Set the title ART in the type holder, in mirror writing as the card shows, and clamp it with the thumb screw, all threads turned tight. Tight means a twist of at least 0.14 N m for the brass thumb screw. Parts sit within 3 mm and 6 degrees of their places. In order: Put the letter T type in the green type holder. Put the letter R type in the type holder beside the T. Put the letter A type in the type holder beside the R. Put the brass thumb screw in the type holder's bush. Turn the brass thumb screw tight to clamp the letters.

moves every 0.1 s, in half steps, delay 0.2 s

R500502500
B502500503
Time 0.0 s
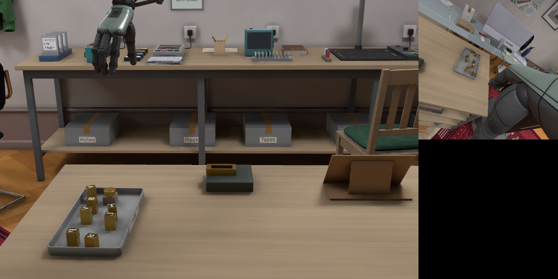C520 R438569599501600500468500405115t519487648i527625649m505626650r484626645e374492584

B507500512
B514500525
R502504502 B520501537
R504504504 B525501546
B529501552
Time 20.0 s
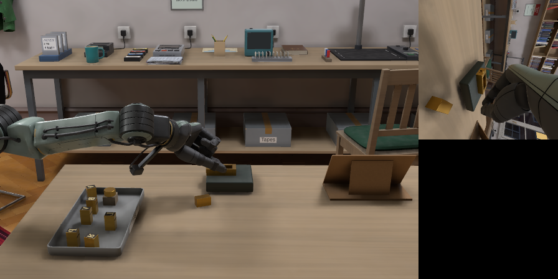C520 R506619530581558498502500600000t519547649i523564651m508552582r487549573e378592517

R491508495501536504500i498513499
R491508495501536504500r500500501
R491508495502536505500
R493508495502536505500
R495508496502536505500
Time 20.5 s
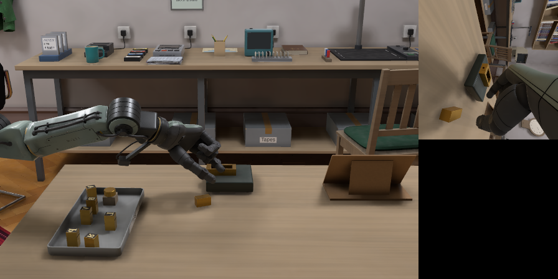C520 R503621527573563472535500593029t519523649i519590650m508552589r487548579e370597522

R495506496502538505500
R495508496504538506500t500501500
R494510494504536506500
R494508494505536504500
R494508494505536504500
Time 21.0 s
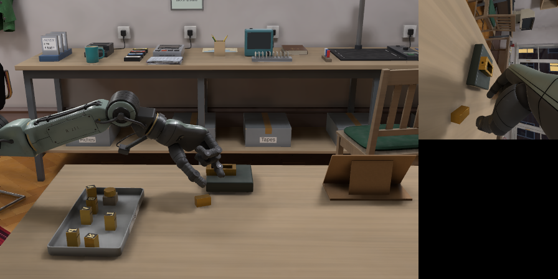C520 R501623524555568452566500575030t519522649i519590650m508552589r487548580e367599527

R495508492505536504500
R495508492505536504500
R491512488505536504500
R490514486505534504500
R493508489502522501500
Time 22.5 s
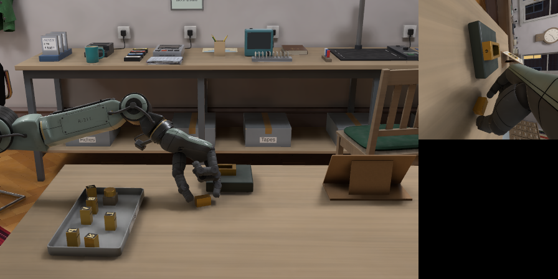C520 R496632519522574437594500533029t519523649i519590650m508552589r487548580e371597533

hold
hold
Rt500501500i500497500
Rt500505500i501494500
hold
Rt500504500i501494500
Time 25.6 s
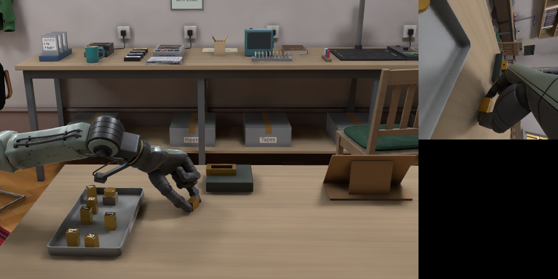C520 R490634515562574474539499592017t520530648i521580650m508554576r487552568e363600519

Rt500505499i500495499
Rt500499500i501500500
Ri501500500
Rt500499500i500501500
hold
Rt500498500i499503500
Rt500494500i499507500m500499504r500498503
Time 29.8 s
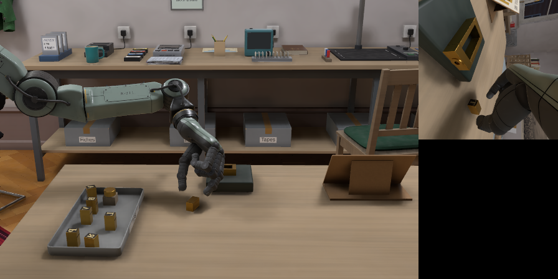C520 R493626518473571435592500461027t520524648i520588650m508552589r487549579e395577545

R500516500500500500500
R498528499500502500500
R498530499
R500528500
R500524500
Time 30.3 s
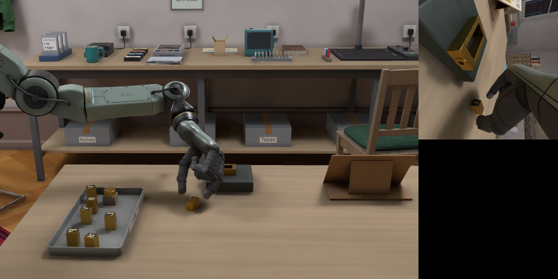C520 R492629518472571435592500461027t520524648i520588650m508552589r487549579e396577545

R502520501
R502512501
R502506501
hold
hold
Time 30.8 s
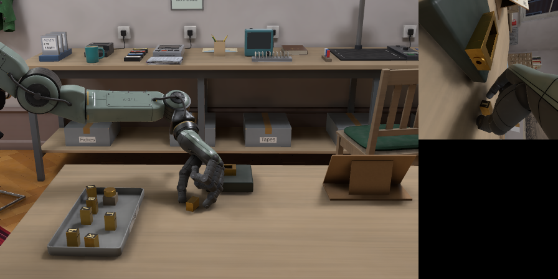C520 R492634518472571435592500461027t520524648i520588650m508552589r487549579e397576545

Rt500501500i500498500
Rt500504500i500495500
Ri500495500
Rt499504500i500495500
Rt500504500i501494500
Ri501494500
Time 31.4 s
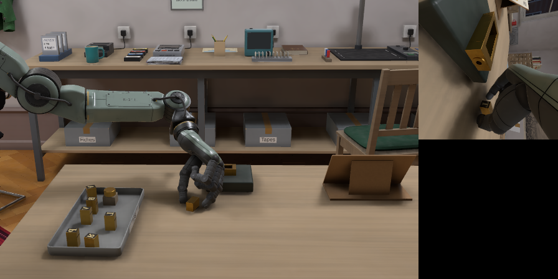C520 R492634518472571435592500461022t520527648i520584650m508552589r487549579e397575545

Rt500504500i501494500
Rt500504500i500495500
Rt500504500i501494500
Rt500504500i501494500
Rt500504500i501494500
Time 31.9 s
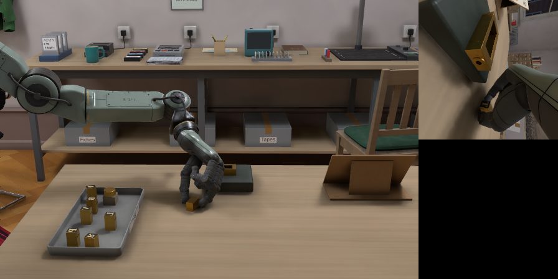C520 R492634518472571435592500461012t520533649i521576650m508552589r487549579e397575545

Rt500504500i500500499
Rt500501500
Rt500507498i501490497m500500499r500500499
Rt501513496i503482495m500499496r500500496
Rt501508498i502487497
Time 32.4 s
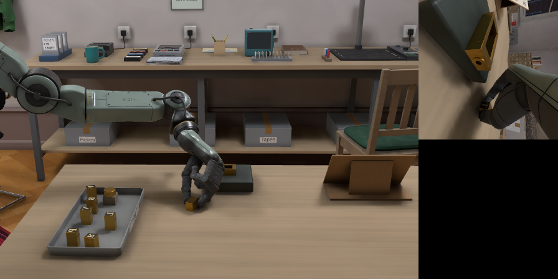C520 R492634518472571435592500461006t520537649i521573650m508552590r487549579e397575545

R500498500t501509497i502490497m500500496r500500496
R500476500m500500496r500500497
R502452501m500500496r500500497
R501444503510498497500m500500496r500501497
R501446504518496492500t501511497i501489496m500500496r500501497
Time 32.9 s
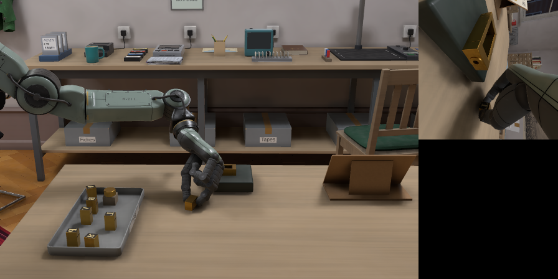C520 R492632518472571435592500461004t520537648i522569650m508552584r487549574e396576545

R505454508525494490500t501514496i501487495m500500496r500501497
R510464512529492489500t501516496i502485495m500501497r500501497
R512474515532492488500t502519495i503483494m500501498
R513484517534492489500t502521494i503480493m500502498r499501498
R513488517534492489500t503522493i504478491
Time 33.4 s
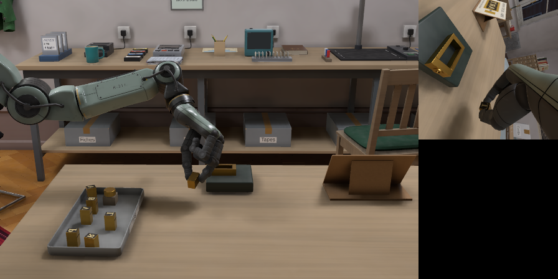C520 R494619520481584448594500465004t520537648i522569650m508552578r487550569e391582541

R513490517534492489500
R512494515533492491500r500501500
R512496515535492491500
R514496514535492491500
R514498514535492491500
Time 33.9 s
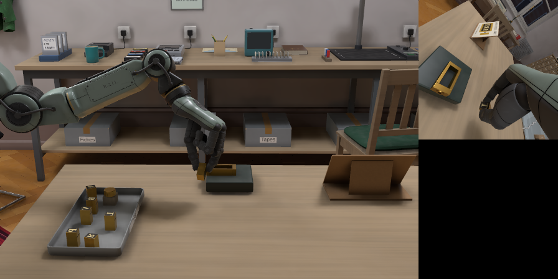C520 R498615527493597477596500473004t520538648i522569650m508554576r486551567e389584535

R512500515535492491500
R512502515535492491500
R512504515536492494500
R514504514536490494500
R516504514536490494500
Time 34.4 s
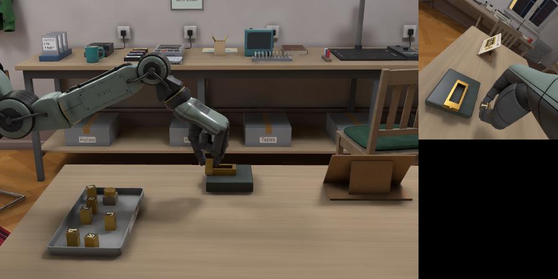C520 R502615532502600509598500481004t520538648i522569650m508554576r486552567e388586528

R515504516536492496500
R515506518536492496500
R517506517536492496500
R518506519536492496500
R520506522536492496500
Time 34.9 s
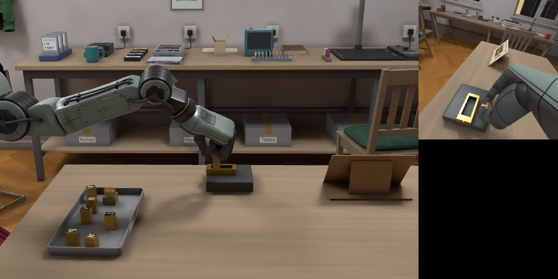C520 R506615539504589545600500491004t520538648i522569650m508554576r486552567e390584520

R522508527535492498500
R523506530530494500500
R516506521519496500500
hold
hold
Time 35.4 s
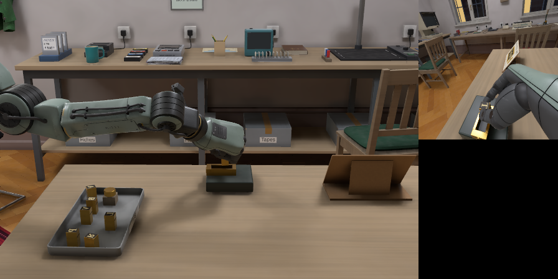C520 R511615546502573569600500497004t520538648i522569650m508554576r486552567e395578517

hold
R501506504489502500500
R504510508479502499500
R504510506479500499500
R501508503487500500500
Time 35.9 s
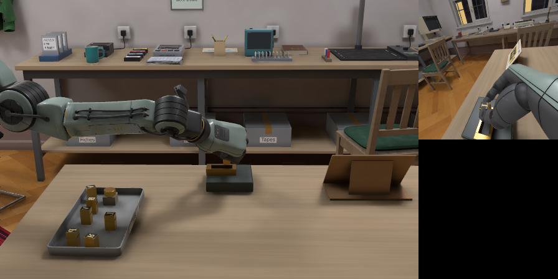C520 R512616548502574567600500497004t520538648i522569650m508554576r486552567e396578519

R499506502494500500500
R500506500t504522493i503479492
R501504503
R501504503
R500508500506500500500
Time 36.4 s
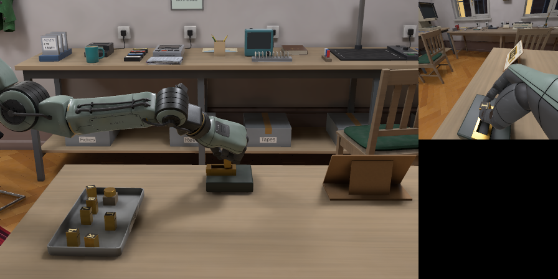C520 R513618548502580560600500497004t520538648i522569650m508554576r486552567e396578520

R499512496513500500500
R500516494515500501500
R502516494515500499500
R504516495513500498500
R503514497509500499500
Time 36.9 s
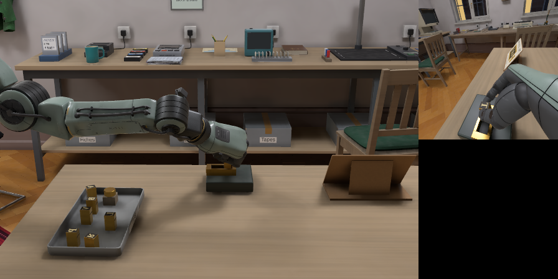C520 R513619548502575566600500497004t520538648i522569650m508554576r486552567e396578518

R504512499
R506510502
R504506501
R502506501
hold
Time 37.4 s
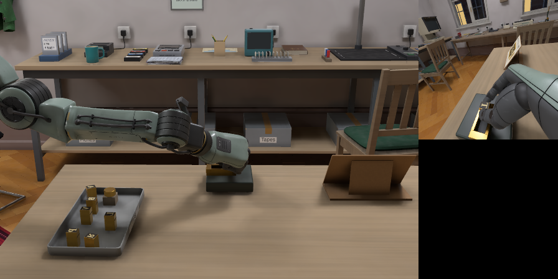C520 R514622547502570571600499497004t521538648i522569650m508554576r486552567e398576517

hold
Rt502517495i502484494
Rt501506498i501495498
Rt500499500i500501500
hold
Ri500501500
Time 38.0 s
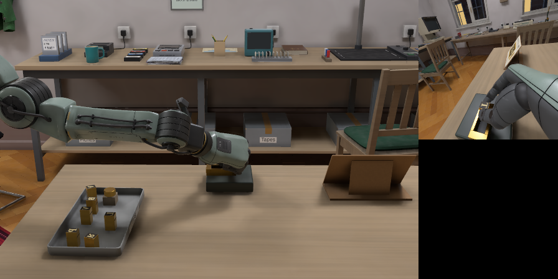C520 R514623547502570571600499497006t521537648i522570650m508554576r486552567e398575517

Rt500499500
Rt500498500i500503500
R502504501t500494500i499509500m500499503r500498503
Rt499494500i498512500m500500505r501497507
Rt499497500i498509500m500499509r501497508
Rt499501500i499502500r500499507
Ri500498500m499501504r500500505
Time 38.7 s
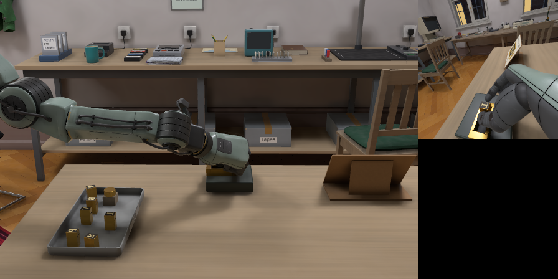C520 R514623547502570571600499497019t520530649i520582650m508553581r487549574e398575517

R500496500t500502500m499500503
R497476497m500500503r500500502
R491456488t500501500
R469460463502502501500m500500502
R443478439504504501500m500500502
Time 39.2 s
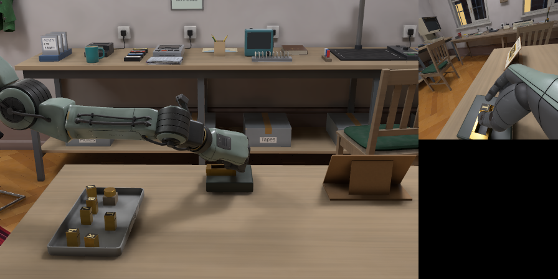C520 R513619547503570571600499497015t520532649i520580650m508553587r487549579e397576517

R430494424506506500500
R427504418506506500500
R426512418506506500500
R426514418506508500500
R426514418506508500500
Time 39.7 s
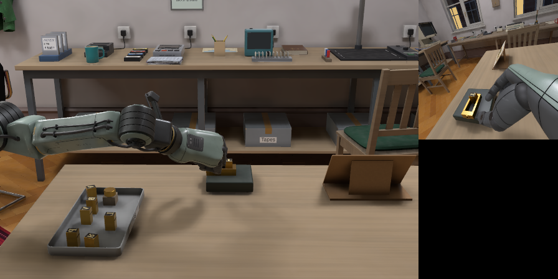C520 R497614529507568573600499491015t520532649i521580650m508553589r487549579e383588511

R426512418506508500500
R426512418506508500500
R426514418506508500500
R425514420506508500500
R426514418506508500500
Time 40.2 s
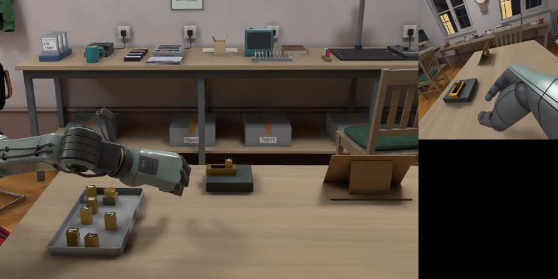C520 R477617506514564575598499482015t520532649i521580650m508553589r487549579e365597506

R426512418506508500500
R426512418506508500500
R426514418504508499500
R427514418504506499500
R432512424504504499500
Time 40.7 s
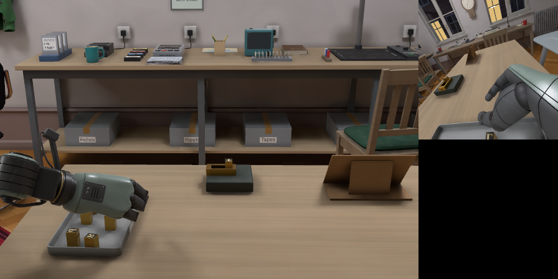C520 R455619482522560577596500473015t520532649i521580650m508553589r487549579e350601502

R439510433504504499500
R451510446
R465508462
R482506479500500500500
R495504492
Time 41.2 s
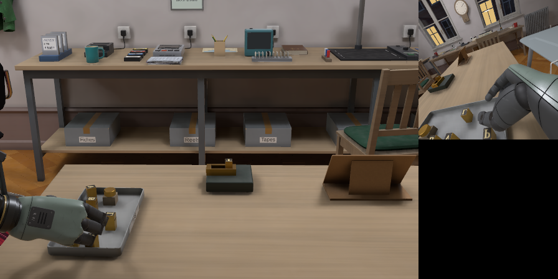C520 R441621466525557578595500470015t520532649i521580650m508553589r487549579e346601498

hold
hold
R508512496
R515522495
R513526494500502500500
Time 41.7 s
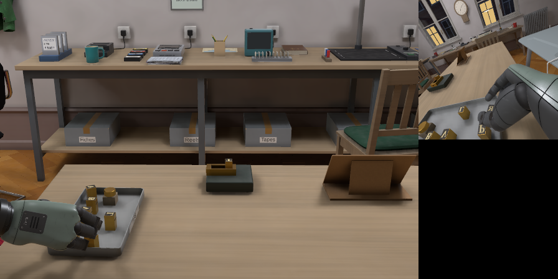C520 R439622465525557578595500470015t520532649i521580650m508553589r487549579e346601496

R508528496
R502528501
R499522502
R500514500
hold
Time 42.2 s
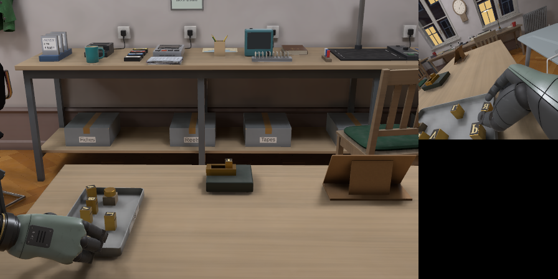C520 R442628464526557578595500469015t520532649i521580650m508553589r487549579e347600495

R500502500
hold
Rt500502500i500498500
Rt500505500i501494500
hold
Rt500504500i501494500
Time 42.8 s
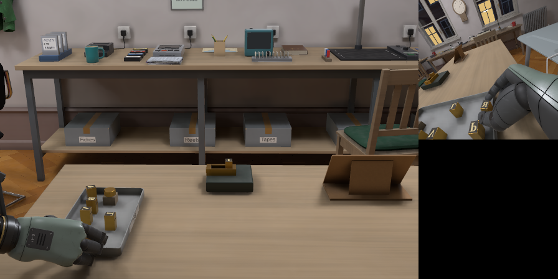C520 R442629464526557578595500469013t520534649i521579650m508553589r487549579e347600495

Rt499500500i500498500
Rt500507498i500492497m500500499r500500499
Rt501514496i502486495m500499496r500500496
Rt502519494i503482494
R500498500m500500496r500500496
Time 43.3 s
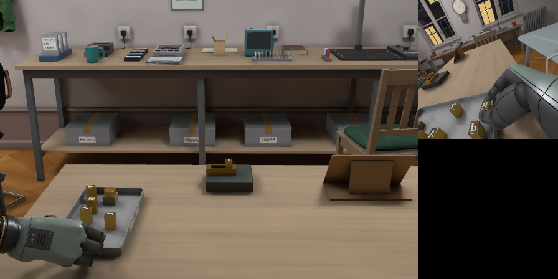C520 R442629464526557578595500469007t519537649i521574650m508553589r487549579e347600495

R500474500t502518494i503482494m500500496r500500497
R501448503m500500496r500500497
R511434517500506500500m500500496r500501497
R525434537500512500500
R542454560500520500500m500500496r500501497
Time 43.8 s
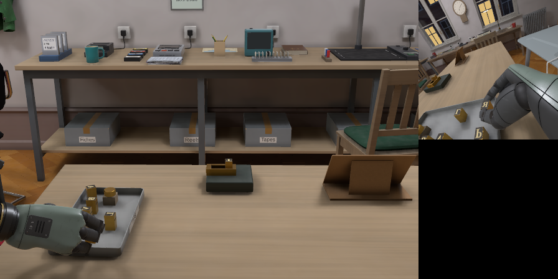C520 R442621464526557578595500468005t519538648i522573650m508552582r487549573e347601495

R555478577502528501500
R560494588502532501500t503517495m500501497r500501497
R558500587501536498500
R554502581501538498500
R551502576501536498500
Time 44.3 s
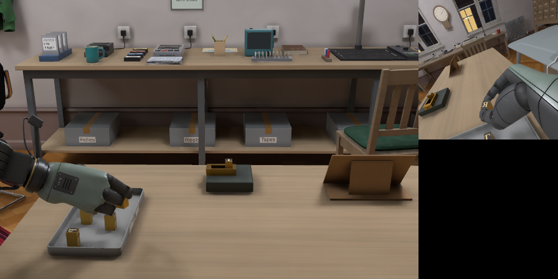C520 R456612483543558569584501447006t519538648i522573650m508553577r487551568e343605510

R546502568501532498500
R541504562500530500500
R538504559500530500500
R537502556499528497500
R535502555499526497500
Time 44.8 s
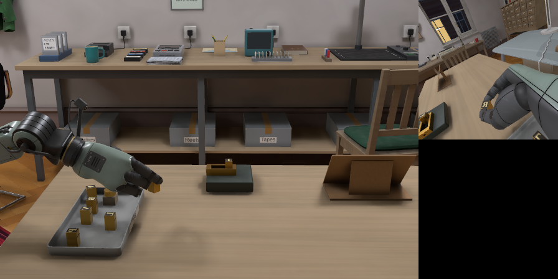C520 R471612503564558550561501421006t519538648i522573650m508553577r487551568e335608524

R538502554500526500500
R538502554502528501500t504518495m500501499r500501500
R538502554500528500500
R542502560500528500500
R548502566500530500500
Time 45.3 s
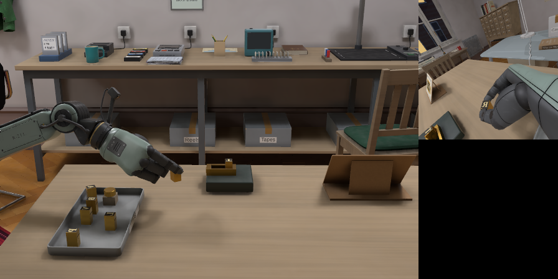C520 R481613516574558534542500409006t519538648i522573650m508554576r487551568e339607527

R554502575500532500500
R559502583500534500500
R561500584500532500500
R557498578500526500500
R546500566500520500500
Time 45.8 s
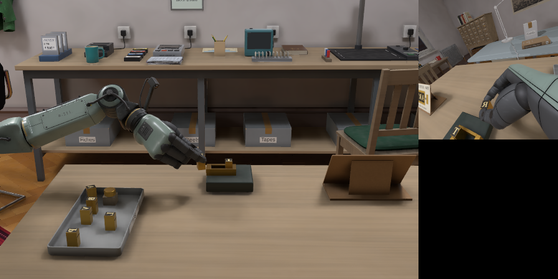C520 R496613536581557511513500401006t520538648i522573650m508554576r487552568e358602536

R537500552502514501500
R524500532502508501500
R510500512
hold
hold
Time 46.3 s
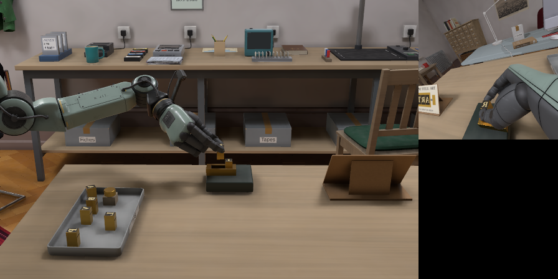C520 R506612549582557498498500400007t520538648i522573650m508554576r487552568e377591549

hold
R499514502498502499500
R499526502496504499500
R500528500
R500524500
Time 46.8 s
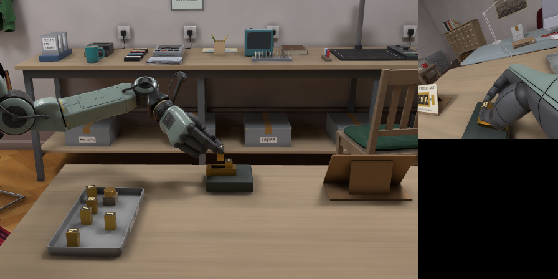C520 R506614549582557497497499400007t520538648i522573650m508554576r487552568e377590550

R500522500
R500520500
R502518501
R504516499
R506512500
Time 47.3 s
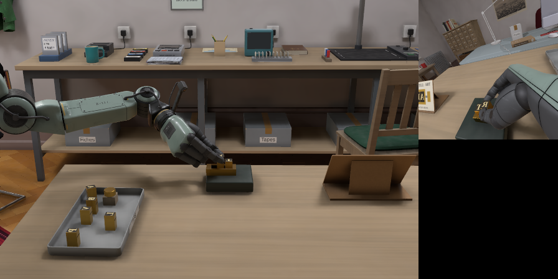C520 R506620549582556496496499400007t520538648i522573650m508554576r487552568e378590550

R506510500
R504508499
R500508500t504518495i502482494
hold
R502506501
